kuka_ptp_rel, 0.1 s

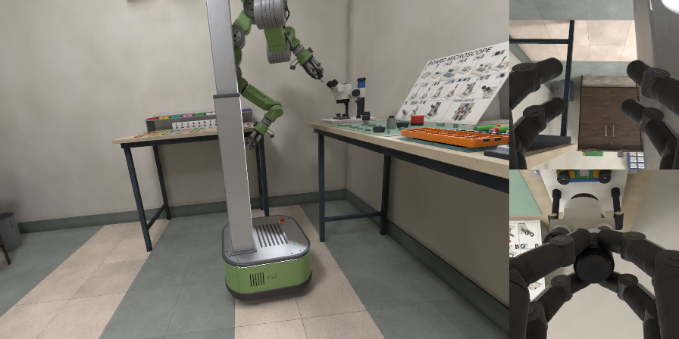R joints -66 -15 57 77 98 125 103, 392 141 1085, 64 -4 -77, 7 100 0, 3, tips 19 -9 145, 18 10 146, -18 9 145, -18 -9 145. L joints -9 -41 18 76 143 116 -126, -12 205 732, -67 8 -74, -11 -99 0, 50, tips 18 33 147, 18 -33 147, -18 -33 147, -18 33 147. Torso joints 841. Base. Camera -150 -1167 943, 11 96 -26, 99 -14 -8

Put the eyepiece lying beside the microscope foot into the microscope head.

R: PTP_REL {A1 -0.58, A2 0.64, A3 -0.99, A4 -0.22, A5 -0.81, A6 -1.57, A7 1.58}
R: GRIP(0.0)
R: SET_index({index_x 1.0, index_y -0.5, index_z -0.5})
R: SET_middle({middle_x 1.0, middle_y -0.5, middle_z 0.1})
L: PTP_REL {A1 -0.04, A2 0.01, A3 -0.01, A4 0.00, A5 0.04, A6 -0.02, A7 0.05}
L: GRIP(50.2)
